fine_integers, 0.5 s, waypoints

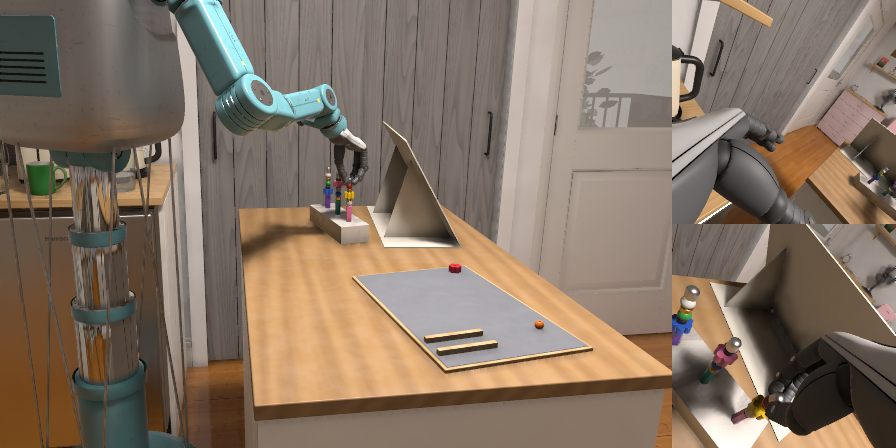R 329 -503 156, 0 0 -100, 79 -62 0, 5, tips 15 36 123, 23 57 125, 6 55 125. L 326 252 299, -8 -92 -37, -99 4 12, 96, tips 15 12 123, 21 -106 124, 4 -106 125. Base. Camera -1132 -957 463, 91 31 -27, 32 -95 2
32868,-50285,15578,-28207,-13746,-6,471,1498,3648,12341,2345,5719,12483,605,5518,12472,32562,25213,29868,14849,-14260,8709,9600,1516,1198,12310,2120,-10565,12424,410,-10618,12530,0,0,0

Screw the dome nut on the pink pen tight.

33149,-50216,15592,-31235,2912,108,0,1591,4541,12070,2238,5230,12302,579,5130,12283,32566,25226,29869,14847,-14261,8706,9600,1513,1192,12311,2122,-10561,12426,410,-10614,12531,1,-2,0
